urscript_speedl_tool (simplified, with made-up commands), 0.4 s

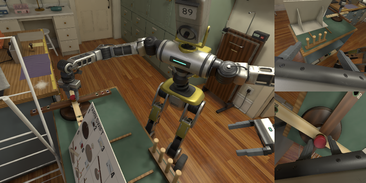R -346 667 743, 0 100 0, 97 0 -25, 44. L 382 498 363, -86 49 15, 21 7 97, 110. Base. Camera 783, 3 63 78, 100 -5 0

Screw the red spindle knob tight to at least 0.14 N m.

right: speedl(in_tool([0.000, -0.001, 0.000, 0.00, 0.00, -0.49]), a=5)
right: rq_move(152)
left: speedl(in_tool([0.000, 0.000, 0.000, 0.00, 0.00, 0.00]), a=5)
left: rq_move(0)
set_base([0.000, 0.000, 0.000])
